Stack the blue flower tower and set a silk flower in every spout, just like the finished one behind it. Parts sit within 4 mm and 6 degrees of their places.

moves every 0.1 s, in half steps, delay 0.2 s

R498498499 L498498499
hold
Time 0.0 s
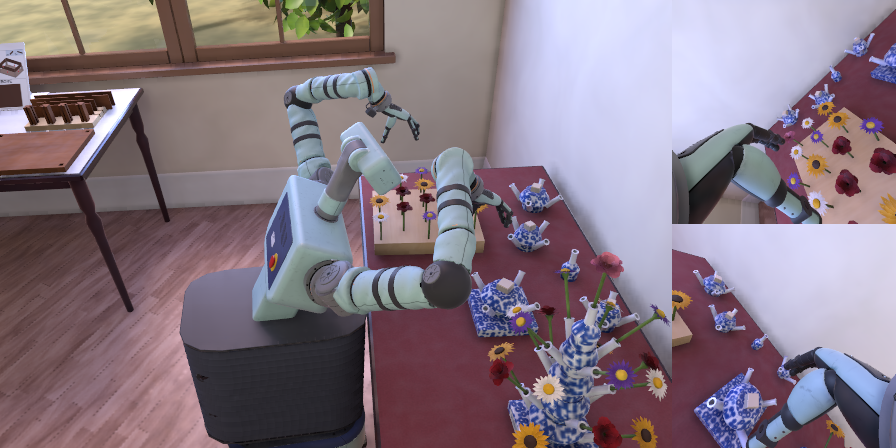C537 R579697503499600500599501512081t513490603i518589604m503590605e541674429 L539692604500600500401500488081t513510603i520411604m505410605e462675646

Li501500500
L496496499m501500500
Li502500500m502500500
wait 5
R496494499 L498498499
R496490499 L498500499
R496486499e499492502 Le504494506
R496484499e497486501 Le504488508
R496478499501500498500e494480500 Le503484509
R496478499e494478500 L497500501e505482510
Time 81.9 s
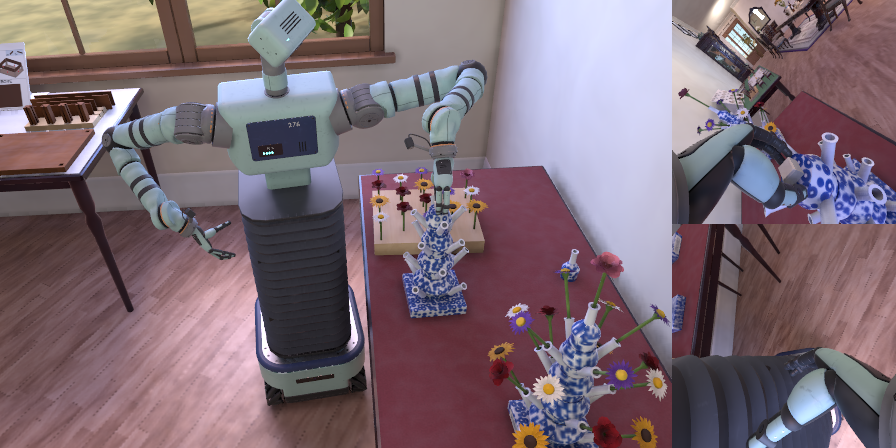C537 R405753571587523544505584446081t513490603i518589604m503590605e326685614 L554692517500600500498500600035t513485604i520438605m505438605e587648606

L511452504500494500500t500499500m500501500
L524446505500488500500m500501500
L556470508500480500500
L589500513500474500500
L603520515500470500500
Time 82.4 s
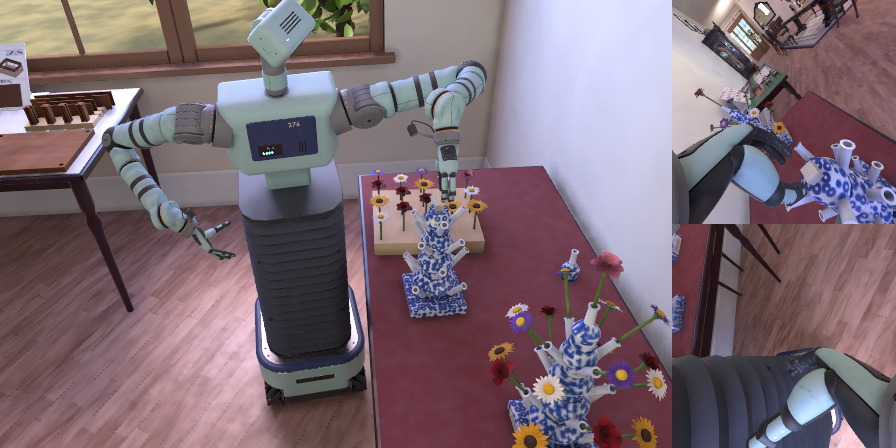C537 R405753571587523544505584446081t513490603i518589604m503590605e326685614 L558682517500600500491500600034t513484604i520438605m505438605e587649607

L605530515501468497500
L602536514501468497500
L598540513501468497500
L597542512501468497500
L598544513499468498500
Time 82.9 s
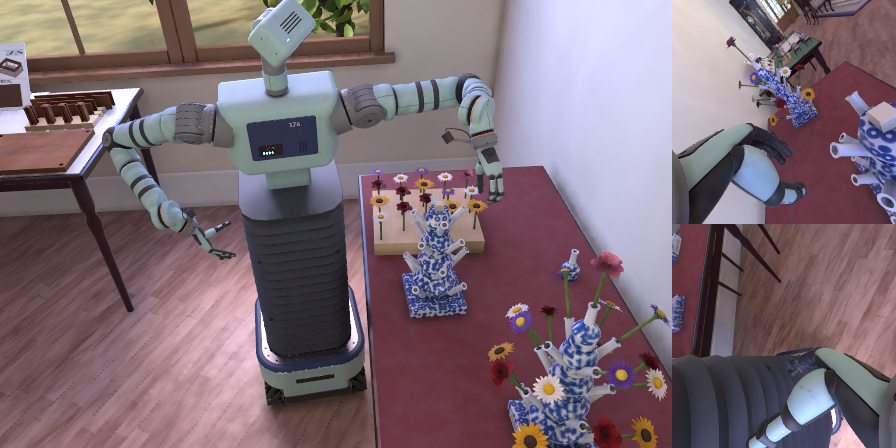C537 R405753571587523544505584446081t513490603i518589604m503590605e326685614 L588691522499600500461500592034t513484604i520438605m505438605e588662615

L598544513499468498500
L598546513501468497500
L596548514501470497500
L595548512498470496500
L595548512498468496500
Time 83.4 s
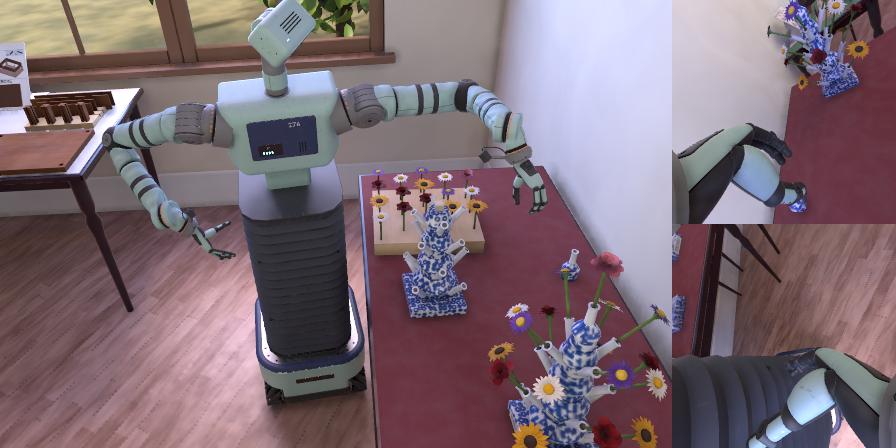C537 R405753571587523544505584446081t513490603i518589604m503590605e326685614 L615704525499600500436499577033t513484604i520438605m505438605e588667616

L593550513501468497500
L593552511501468497500
L591556512498468496500
L586562512498468496500
L577566510499470498500
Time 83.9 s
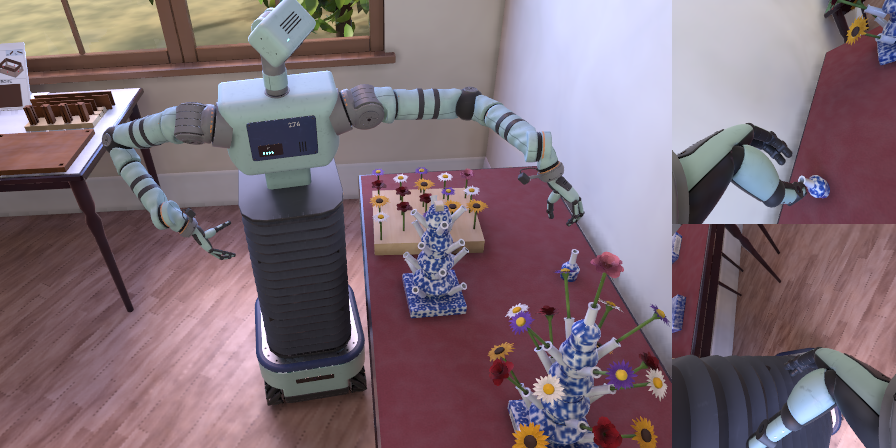C537 R405753571587523544505584446081t513490603i518589604m503590605e326685614 L641719529499600500416499554033t513484604i520438605m505438605e588672608

L548560505501478497500
L519548503500488496500
L505526502
L501508502
L499500503
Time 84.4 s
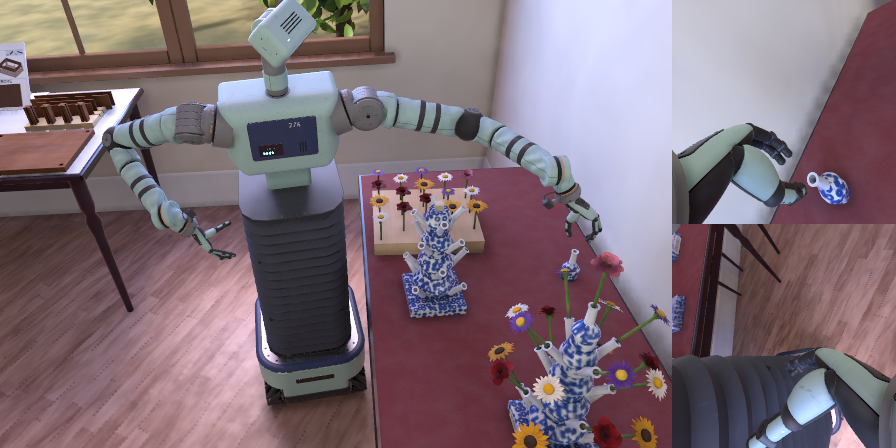C537 R405753571587523544505584446081t513490603i518589604m503590605e326685614 L652734530499600500408499539033t513484604i520438605m505438605e587682600

hold
hold
L498494501
L498498501t500498500i500502500m500501500
L498524501t500496500i500501500m500502500
L498550501t500499500i500501500m500501500
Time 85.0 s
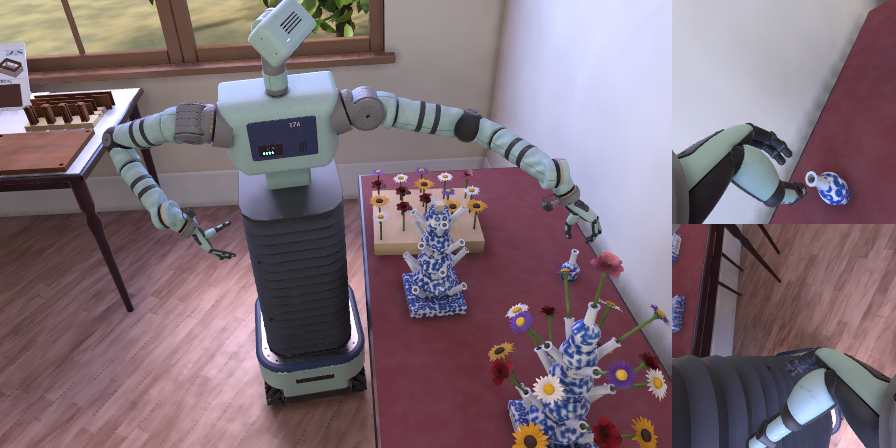C537 R405753571587523544505584446081t513490603i518589604m503590605e326685614 L652735530500600500408500539033t513483604i520438605m505438605e587682600

L498564501500498500500t500496500i500502500m500502500
L500562500t500501500i500501500m501500500
L499550503
L498532501i500499500m500499500
L498518501
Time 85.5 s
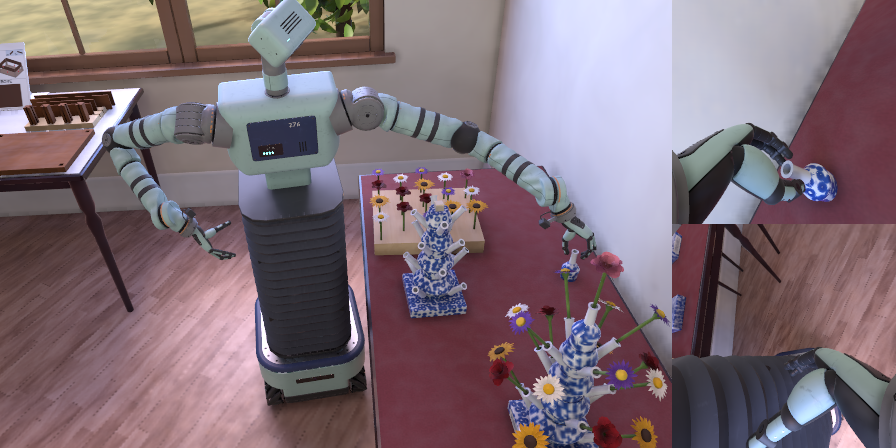C537 R405753571587523544505584446081t513490603i518589604m503590605e326685614 L652751530500600500408500539029t513481604i520440605m506440605e584691595

L499508503
hold
hold
L498496501
hold
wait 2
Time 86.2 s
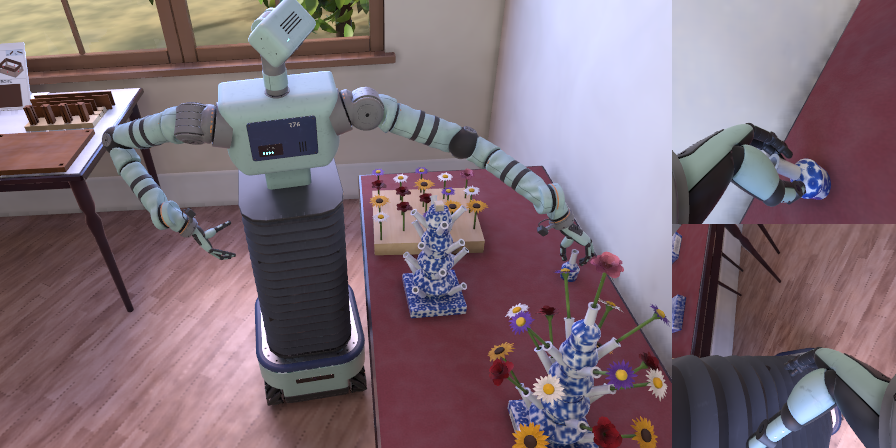C537 R405753571587523544505584446081t513490603i518589604m503590605e326685614 L652754530500600500408500539031t513482604i520439605m505439605e583692594

Lt500495500i500504500m500505500
hold
Li500504500
Lt500496500i500504500m500505500
Lt500496500i500504500m500505500
Li500504500m500505500
Lt500497500i500504500m500505500
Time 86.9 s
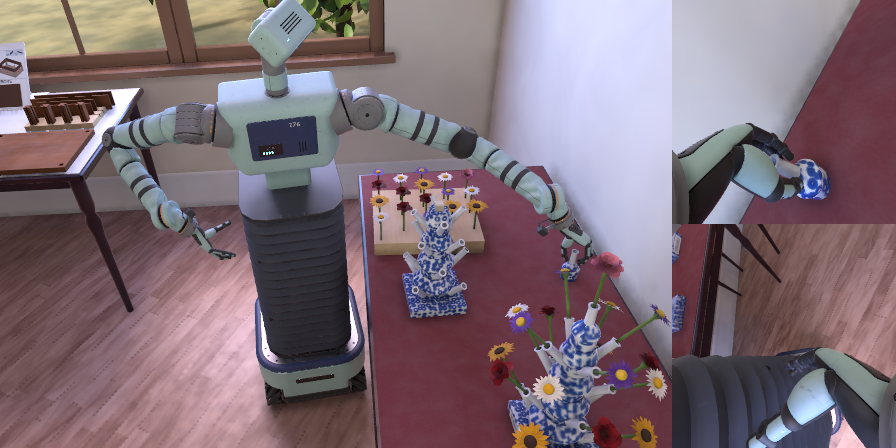C537 R405753571587523544505584446081t513490603i518589604m503590605e326685614 L652754530500600500408500539020t513477604i520444605m505445605e583692594

Lt500496500i500504500m500505500
Lt499500500i500504500m500505500
Lt500501500i500505500m500500499
Li500503500m500499499
Lt500494499i500500499m500502499
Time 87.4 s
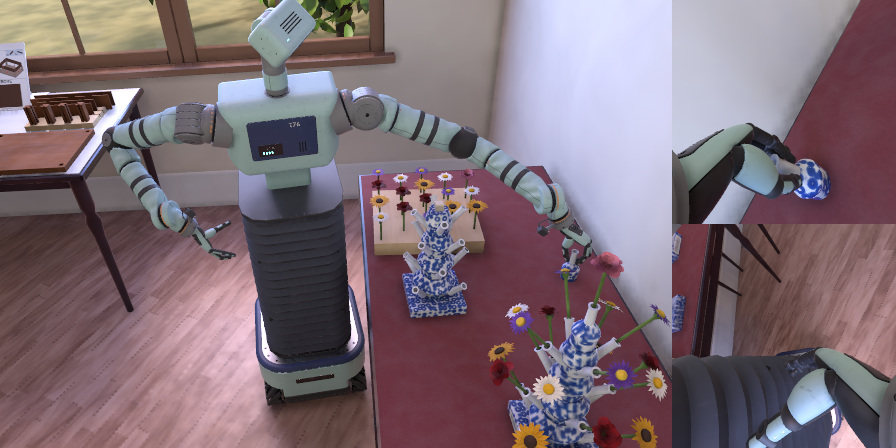C537 R405753571587523544505584446081t513490603i518589604m503590605e326685614 L652754530500600500408500539012t513474605i520449605m505450606e583692594

Lt501490498i500501499m500505499
Lt500493498i500500499m500504499
L499488503i499502500
L499476503t500494498
L498464501
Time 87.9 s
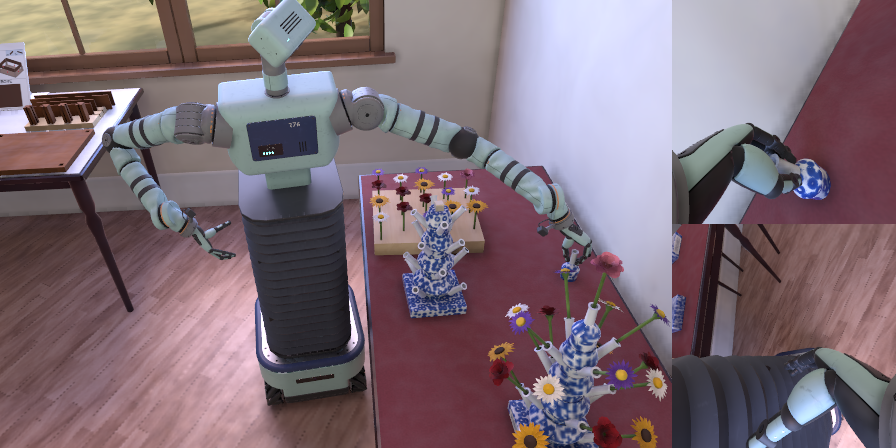C537 R405753571587523544505584446081t513490603i518589604m503590605e326685614 L652754530500600500408500539011t513473604i520450605m506450605e584692594

L498454501i500502499m500504499
L493438503500506500500
L481424506500512500500t501493499i500503499m500505498
L466420513500518500500t501492498i499503499
L448422516500524500500
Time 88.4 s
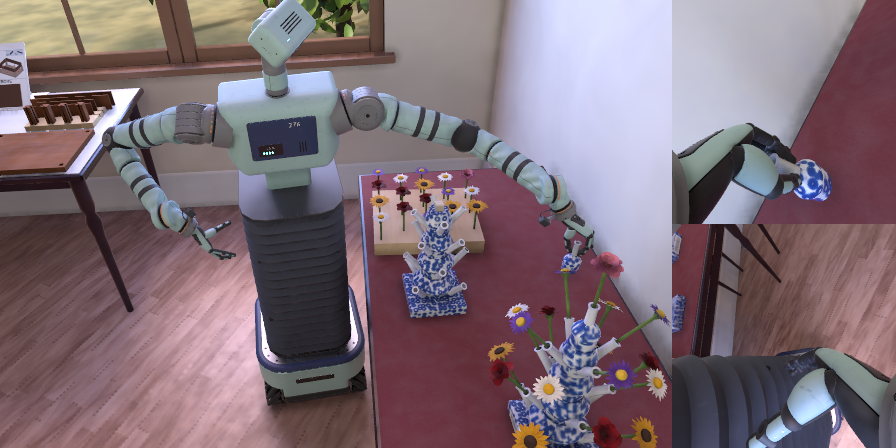C537 R405753571587523544505584446081t513490603i518589604m503590605e326685614 L652744530500600500408500540011t513473604i520450605m506450606e586687598

L435426520501526502500
L424432521501526502500t500492498m499505498
L420438522501526502500
L420442522501524502500
L420444522501524502500
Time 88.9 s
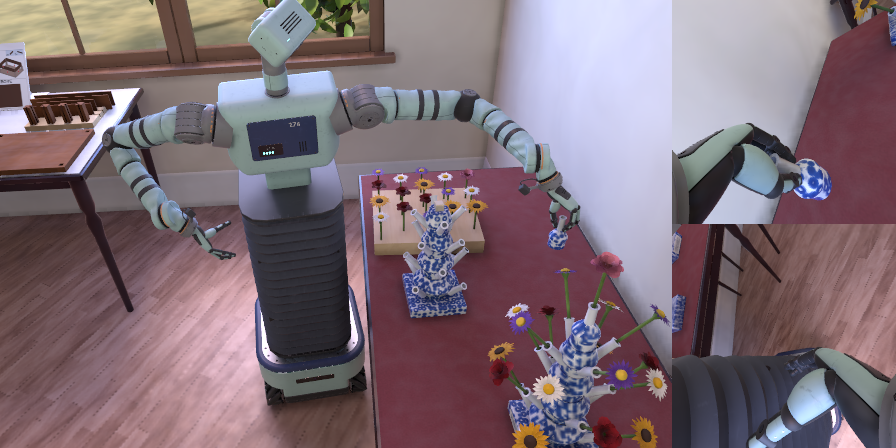C537 R405753571587523544505584446081t513490603i518589604m503590605e326685614 L635723535501600500420501560010t514473604i520450605m505451606e587669619

L419444525501526502500
L427448524501524502500
L440458518501518502500
L457470512501514502500
L477482508
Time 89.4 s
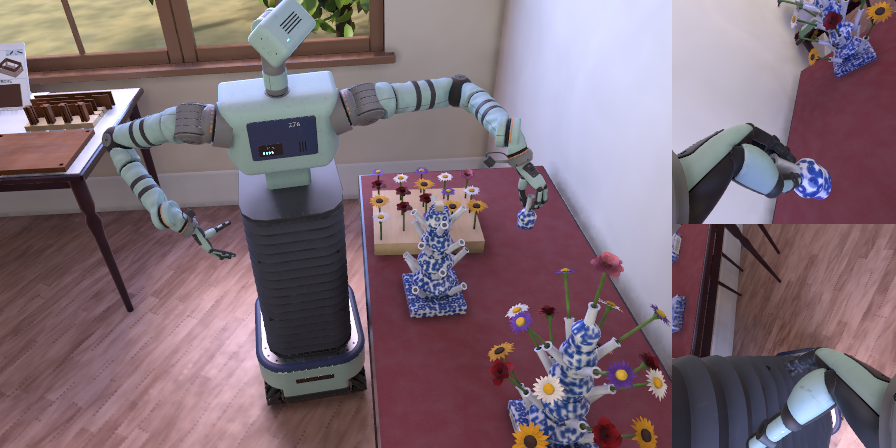C537 R405753571587523544505584446081t513490603i518589604m503590605e326685614 L616711540501600500434501575010t514473604i520450605m505451605e584668630

hold
L498496501
hold
hold
Lt499493498
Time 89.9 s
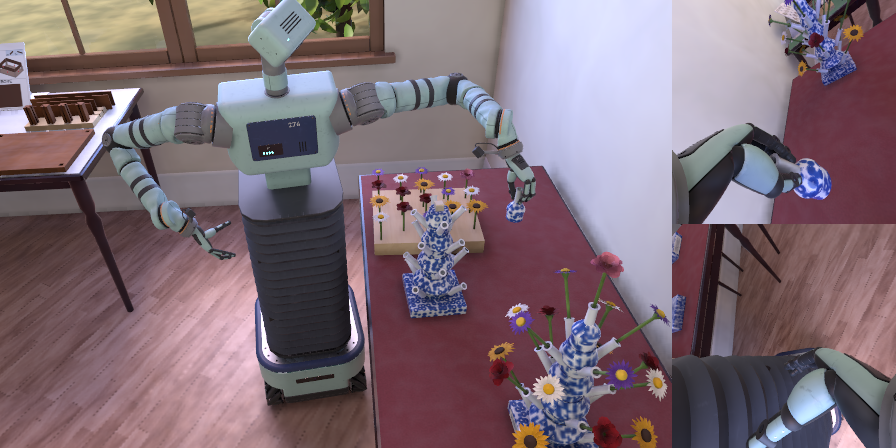C537 R405753571587523544505584446081t513490603i518589604m503590605e326685614 L610707541500600500439500579010t514473604i520450605m505451605e583668633

hold
L497496499
hold
hold
hold
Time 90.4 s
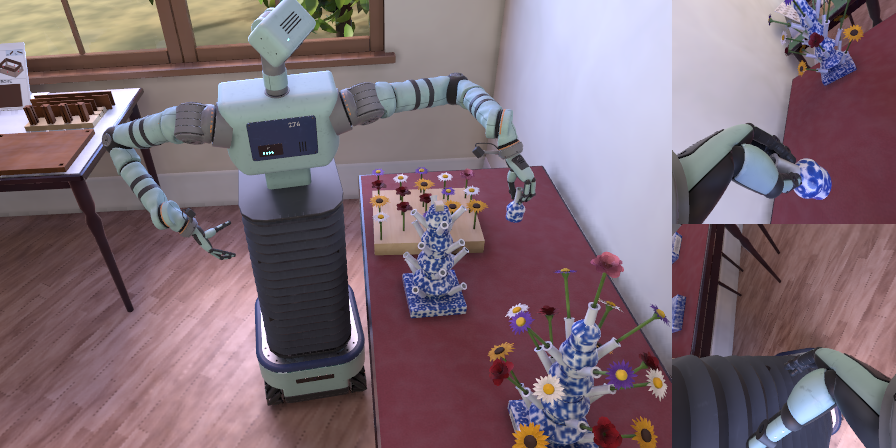C537 R405753571587523544505584446081t513490603i518589604m503590605e326685614 L610707541500600500439500579010t513473604i520450605m505451605e583668632

hold
R498494501
R498490501e494488492 L498498501e500494500
R498486501e492482488 Le500490500
R498482501e494480492 Le500486500
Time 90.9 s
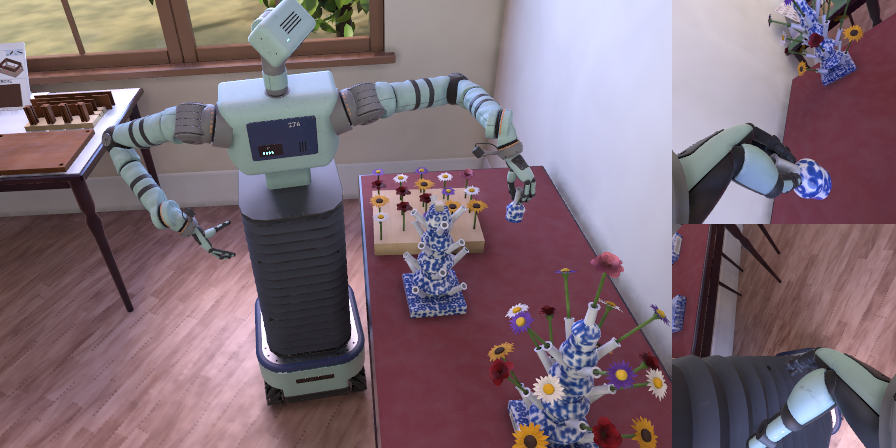C537 R405752571587523544505584446081t513490603i518589604m503590605e326684613 L610707541500600500439500579010t513473604i520450605m505451605e583667632

R498480501e496480495 Le502484499
R499476503e496478495 Le502482499
R499472503e495474494 Le502480499
R500470500e496472495 Le502478499
R500468500e496470495 Le502476499
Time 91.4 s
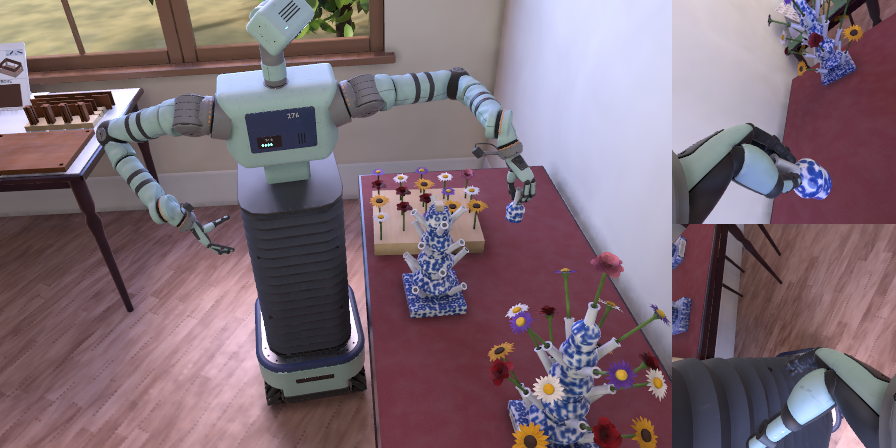C537 R405746571587523544505584446081t513490603i518589604m503590605e324677611 L610707541500600500439500579010t513473604i520450605m505451605e583663633

R498464501e496466495 L499498503e502476499
R496462502e495464498 Le502478499
R498460501e495462498 Le501478497
R500458500e496462495 Le501480497
R499456498e496458495 Lt499493498m500505497e499478498
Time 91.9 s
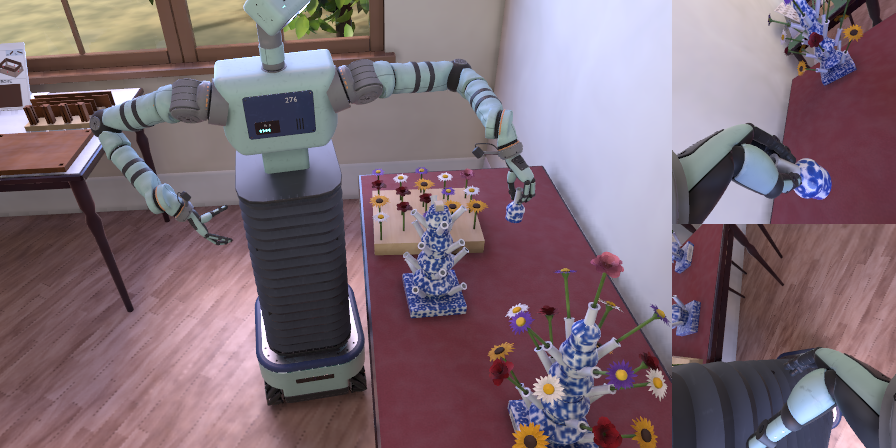C537 R405736571587523544505584446081t513490603i518589604m503590605e323668610 L610707541500600500439500579010t513473604i520450605m505451605e584656632

R498456501e497458497 Le499482498
R498454501e497456499 Le497484497
R498454501e497458497 Le497486497
R498454501e496456495 L500496500e497486497
R500458500e497460497 Le495490498
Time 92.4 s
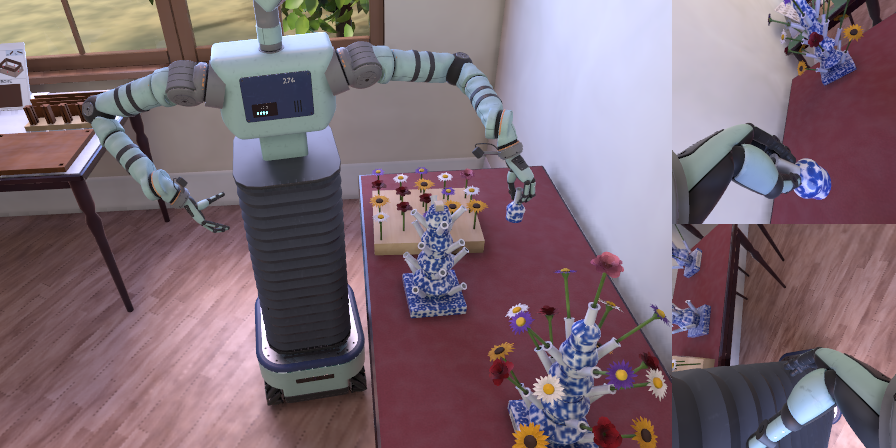C537 R405724571587523544505584446081t513490603i518589604m503590605e322656610 L610707541500600500439500579010t512473604i520450605m505451605e583651632

R500460500e499462498 Le493490499
R498458501e498460496 Le492490497
R497458499e498460496 Le492490497
R499462498e498462496 Le492490497
R498462501e498460496 Le489488496
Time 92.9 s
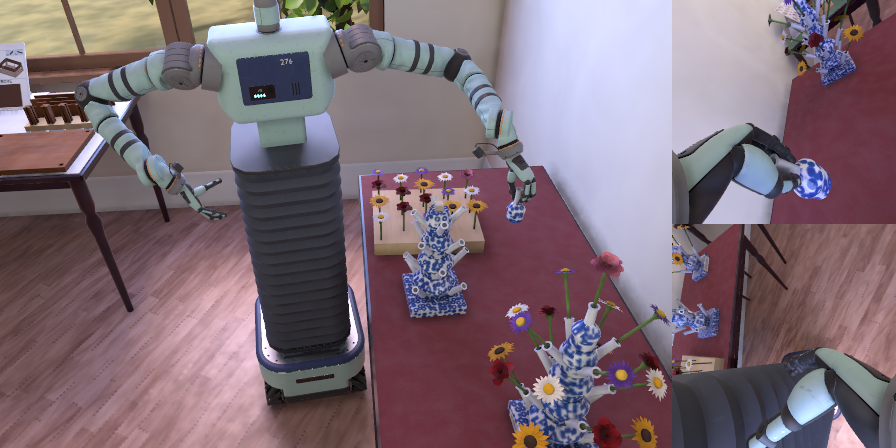C537 R405713571587523544505584446081t513490603i518589604m503590605e321645609 L610707541500600500439500579010t512473604i520450605m505451605e581648631

R498462501e499460498 L498496501e489488496
R497462499e499462498 Le489486494
R499466498e501464497 Le489486494
R500468500e500468496 Le489486494
R498472501e498470496 Le491490495
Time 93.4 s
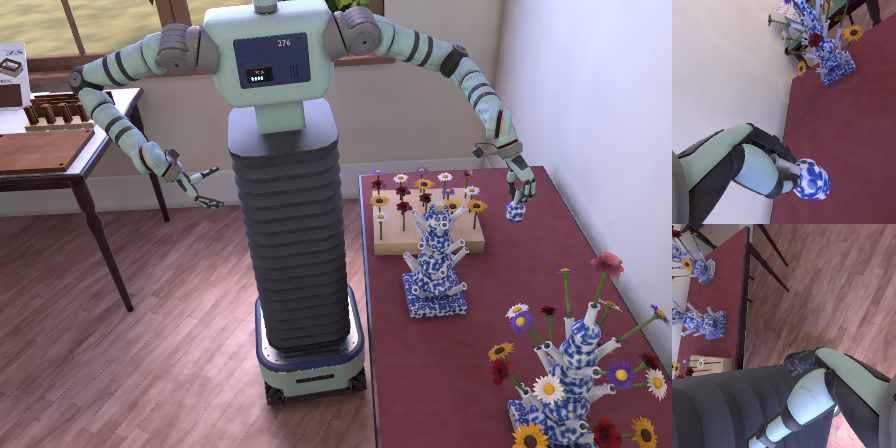C537 R405703571587523544506584446081t513490603i518589604m503590605e321634608 L610707541500600500439500579010t512473604i520450605m505451605e579645629

R498476501e498474496 Le494492496
R499478498e498478495 L499494498e494492496
R499480498e498480495 Le497492497
R498484501e498484496 Le497494497
R498488501e499488498
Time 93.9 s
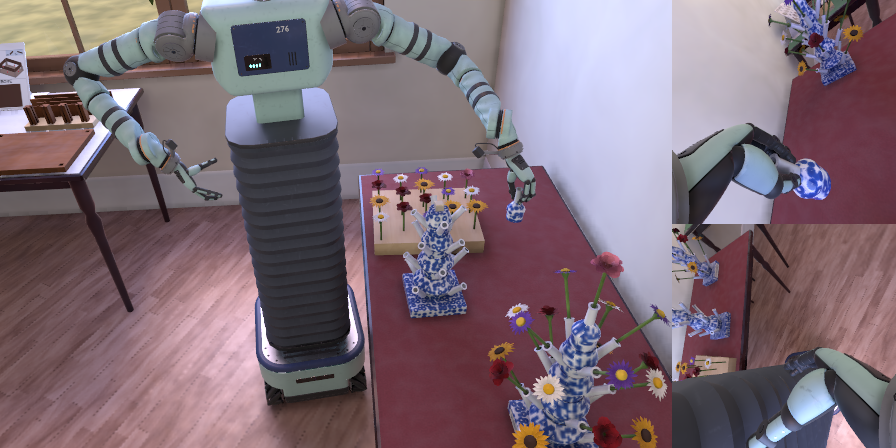C537 R405697571587523544505584446081t513490603i518589604m503590605e320627607 L610707541500600500439500579010t512473604i520450605m505451605e577642628

Re499492494
hold
hold
hold
hold
L480478494500496500500
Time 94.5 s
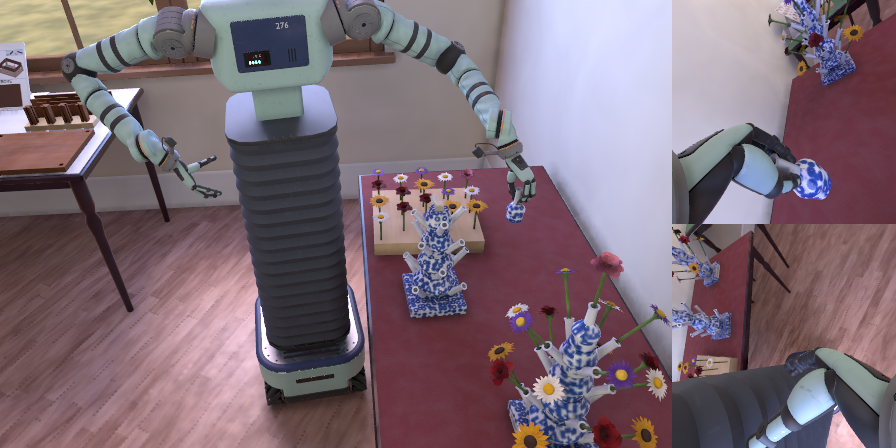C537 R405696571587523544505584446081t513490603i518589604m503590605e320625606 L610707541500600500439500579010t512473604i520450605m505451605e576642627

L459460486500492500500
L442446478500488500500
L431436472500486500500
L425432470501484502500t501493498
L424432468501484502500
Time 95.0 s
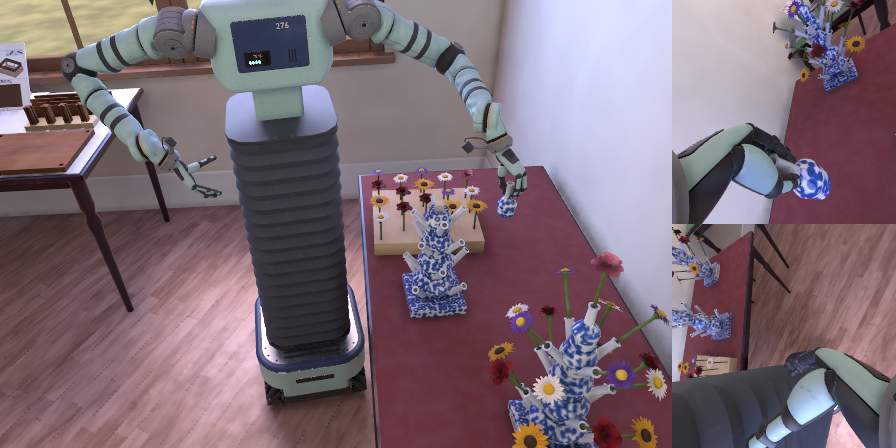C537 R405696571587523544505584446081t513490603i518589604m503590605e320625606 L599697536501600500433501574010t512473604i520450605m505451605e576643627

L424434468501484502500
L425434470500484500500
L423434471502486499500
R500496500 L423434469503486501500
L420436468501484502500
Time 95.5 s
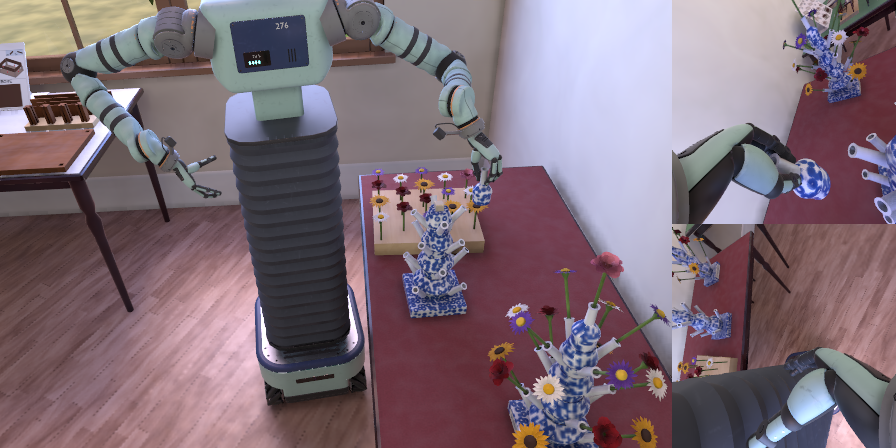C537 R405696571587523544505584446081t513490603i518589604m503590605e320625606 L578679528500600499422501563010t513473604i520450605m505452605e575646615

L418440468501484502500
L416450467503484501500e469512405
L417462467503486501500e479490409
L446494476500490500500e488490444
L478522490500494500500
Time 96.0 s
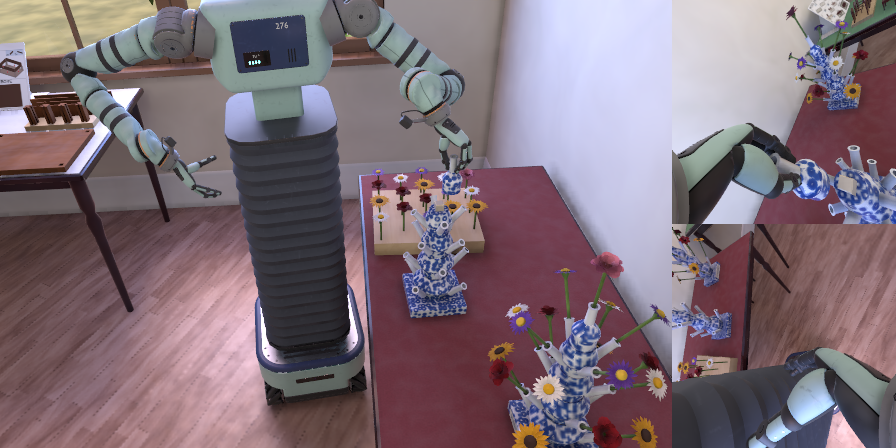C537 R405696571587523544505584446081t513490603i518589604m503590605e320625606 L557666519500600500414500550010t513473604i520450605m505452605e569649592

L493522499
L499508503
hold
hold
hold
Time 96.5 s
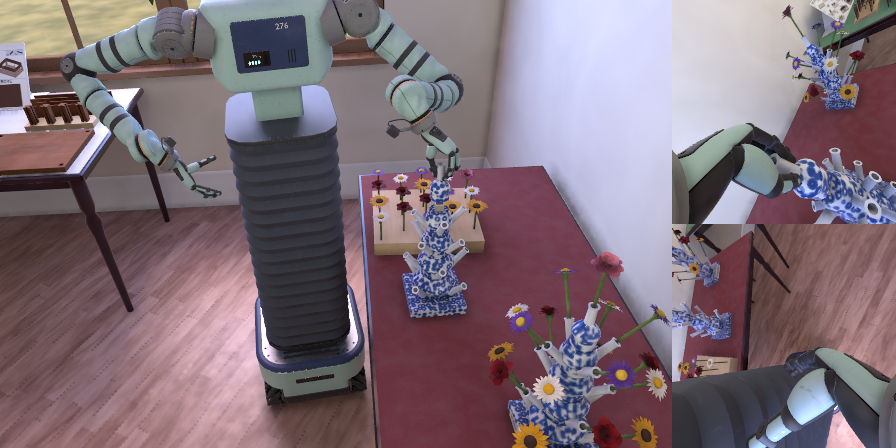C537 R405696571587523544505584446081t513490603i518589604m503590605e320625606 L554670517500600500412500548010t513473604i520450605m505452605e568650590

L500498500
L503500501500498500500
L503504501499496503500
L503506501499496503500
L501506502
L501506502500498500500
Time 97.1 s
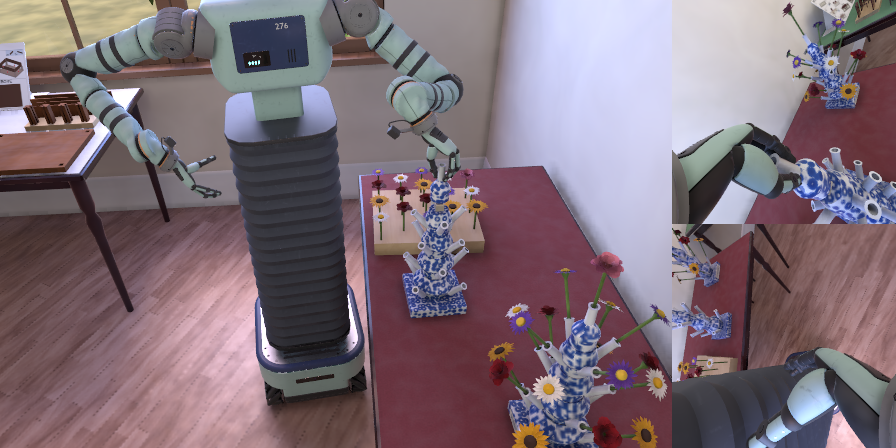C537 R405696571587523544506584446081t513490603i518589604m503590605e320625606 L554671517499600500412499547010t513473604i520450605m505452605e568651590

L501506502
L501508502
L500508500
L500508500
L501508502
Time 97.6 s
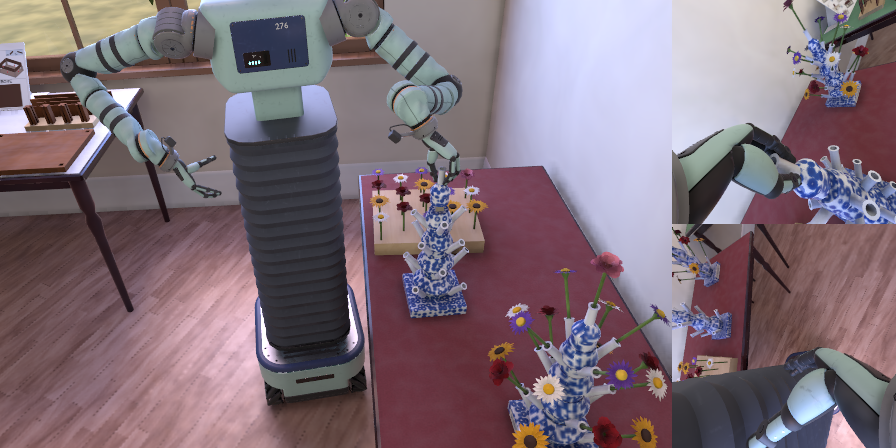C537 R405696571587523544506584446081t513490603i518589604m503590605e320625606 L554674517499600500411499545010t513473604i520450605m505452605e567651591

L501508502
L500506500
L498508501
L501508502
L501508502
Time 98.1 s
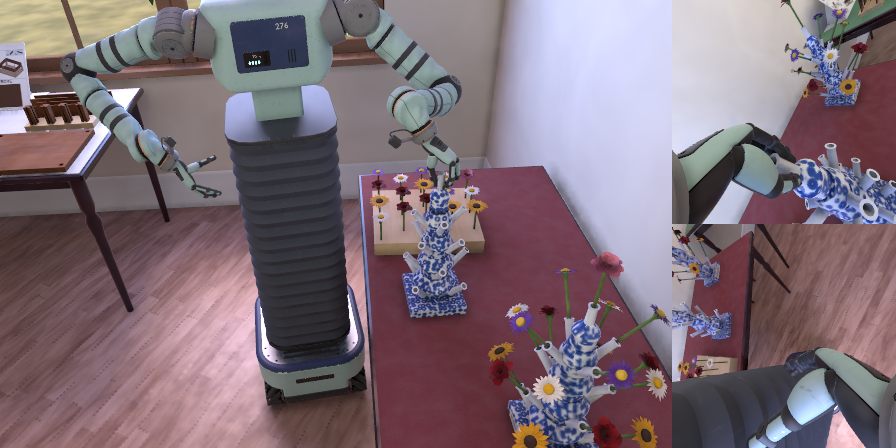C537 R405696571587523544506584446081t513490603i518589604m503590605e320625606 L554677517499600500411499545010t513473604i520450605m505452605e567652592

L501508502
hold
hold
hold
Lt500494499m500503499
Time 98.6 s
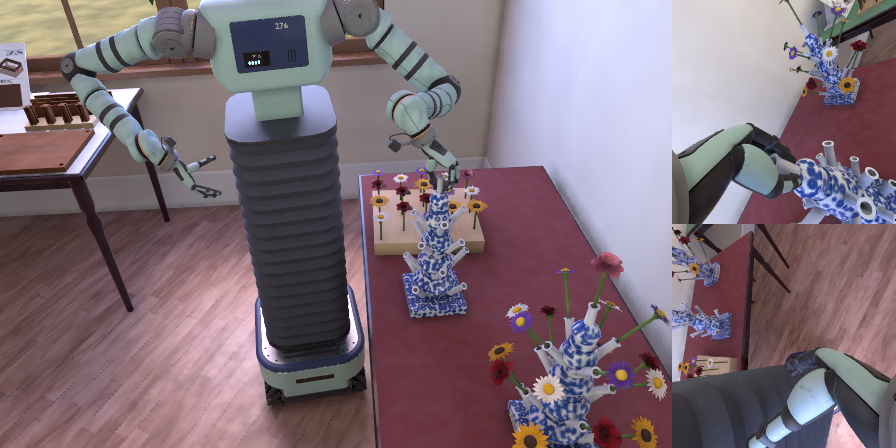C537 R405696571587523544506584446081t513490603i518589604m503590605e320625606 L554679517499600500411499545010t513473605i520450605m505452604e567652593

L500500500t500498500i500501500m500501500
Lt500501500i500499500m500499500
Lt500501500i500498500m500498500
Lt500502500i500498500m500497500
Lt500502500i500497500
L500498500t500506500i500494500m500492501
Lt500507500i500491500m500489501
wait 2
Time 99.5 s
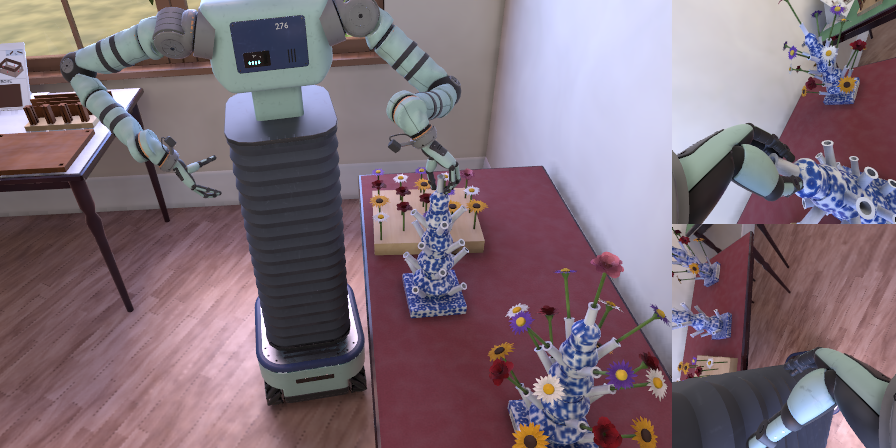C537 R405696571587523544506584446081t513490603i518589604m503590605e320625606 L554679517499600500411499545023t513479605i520443605m505445605e567652593

hold
Lt500499500i500501500m500501500
Lt500504500i500496500m500496500
Lt500510500i500490500m500490500
Lt500516500i500485500m500485500
Lt500515500i500486500m500486500
hold
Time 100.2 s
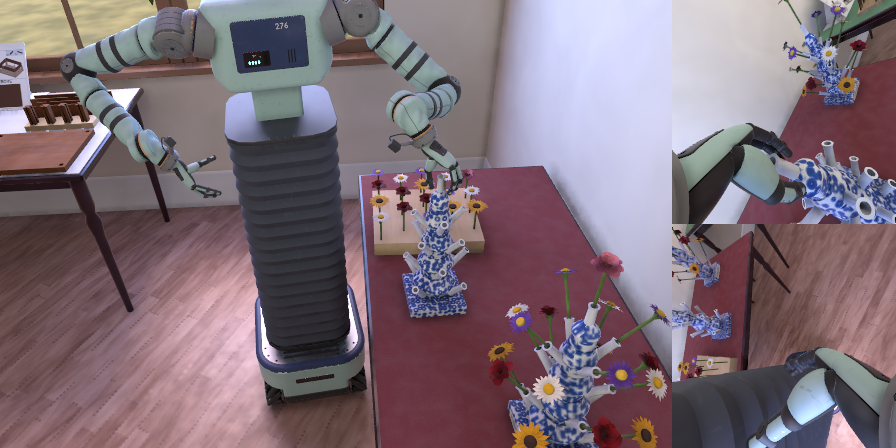C537 R405696571587523544506584446081t513490603i518589604m503590605e320625606 L554679517499600500411499545041t512487605i520433605m505433605e567652593

hold
hold
hold
L501488502
L501474502
